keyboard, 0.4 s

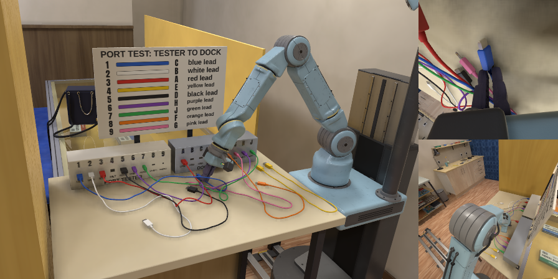R 11 580 1089, -41 89 -20, 70 44 56, 6. Base. Camera 599, 2 38 93, 100 -5 0

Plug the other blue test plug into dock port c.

> d2 r10 w1 i1 l2 x6
